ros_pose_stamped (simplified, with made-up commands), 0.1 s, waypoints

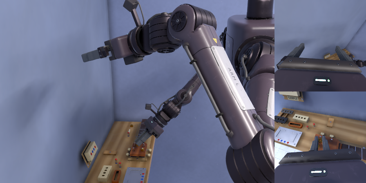R 468 -286 924, 70 27 -67, 36 -93 0, 13. L 473 194 1428, 80 -53 -29, -54 -84 5, 110. Base. Camera 260 1003 1592, 15 -94 -31, -99 -15 -3
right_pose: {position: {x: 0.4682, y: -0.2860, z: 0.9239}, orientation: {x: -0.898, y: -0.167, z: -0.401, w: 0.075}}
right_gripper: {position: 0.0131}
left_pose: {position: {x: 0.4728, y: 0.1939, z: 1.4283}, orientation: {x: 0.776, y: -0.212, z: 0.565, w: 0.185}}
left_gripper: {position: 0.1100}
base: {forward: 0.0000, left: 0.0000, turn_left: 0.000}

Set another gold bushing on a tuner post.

right_pose: {position: {x: 0.4703, y: -0.2851, z: 0.9239}, orientation: {x: -0.897, y: -0.167, z: -0.402, w: 0.075}}
right_gripper: {position: 0.0004}
left_pose: {position: {x: 0.4727, y: 0.1941, z: 1.4285}, orientation: {x: 0.775, y: -0.212, z: 0.566, w: 0.185}}
base: {forward: 0.0000, left: 0.0005, turn_left: 0.000}
